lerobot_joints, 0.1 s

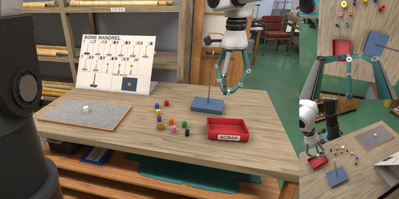R joints 40 64 -59 103 67 -80 63, 498 -420 908, 0 0 -100, 88 -47 0, 17, tips 0 -15 199, 12 7 198, -13 7 198. Torso joints 527. Camera -212 -249 1210, 89 12 -43, 13 -99 -2
{"j1.pos": 39.8, "j2.pos": 63.8, "j3.pos": -58.8, "j4.pos": 102.8, "j5.pos": 66.5, "j6.pos": -80.2, "j7.pos": 63.2, "grip.pos": 9, "thumb_x.pos": 0.0, "thumb_y.pos": -15.1, "thumb_z.pos": 198.7, "index_x.pos": 12.4, "index_y.pos": 7.2, "index_z.pos": 198.3, "middle_x.pos": -12.9, "middle_y.pos": 6.9, "middle_z.pos": 198.2, "t1.pos": 526.6}

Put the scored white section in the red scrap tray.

{"j1.pos": 32.3, "j2.pos": 63.9, "j3.pos": -60.9, "j4.pos": 100.8, "j5.pos": 61.9, "j6.pos": -71.2, "j7.pos": 65.7, "grip.pos": 1, "thumb_x.pos": 0.0, "thumb_y.pos": -5.1, "thumb_z.pos": 195.6, "index_x.pos": 2.2, "index_y.pos": 0.3, "index_z.pos": 194.3, "middle_x.pos": 0.0, "middle_y.pos": -1.2, "middle_z.pos": 193.2, "t1.pos": 526.5}
